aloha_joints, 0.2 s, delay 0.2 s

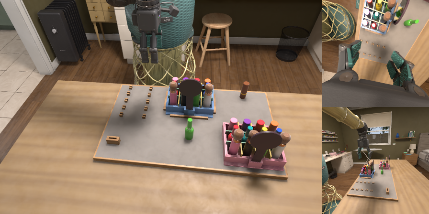R joints 141 34 53 110 -53 -76 -17, 651 -113 268, 0 0 -100, 96 -27 0, 80. Torso joints 540. Camera 1295 -151 679, -69 6 -72, 13 99 -5
[2.454, 0.597, 0.924, 1.917, -0.917, -1.321, -0.303, 0.72, 0.540]

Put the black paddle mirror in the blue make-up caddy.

done
